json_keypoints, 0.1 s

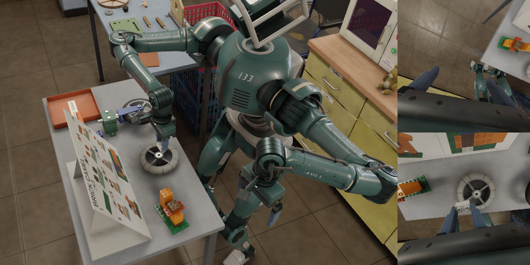R 354 -58 147, 0 -1 -100, -7 -100 1, 30. L 322 372 278, 0 0 -100, 0 -100 0, 110. Base. Camera 811 729 1129, -43 -55 -71, -82 57 5
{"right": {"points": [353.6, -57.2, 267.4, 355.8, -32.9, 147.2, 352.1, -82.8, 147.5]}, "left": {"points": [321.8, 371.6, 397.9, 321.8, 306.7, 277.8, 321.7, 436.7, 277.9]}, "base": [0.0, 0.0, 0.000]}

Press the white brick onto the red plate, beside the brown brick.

{"right": {"points": [356.9, -1.3, 264.8, 359.1, 18.7, 144.9, 356.1, -21.2, 144.8]}, "left": {"points": [321.4, 371.7, 398.0, 321.5, 306.6, 278.0, 321.3, 436.6, 278.0]}, "base": [-0.1, 0.0, 0.000]}
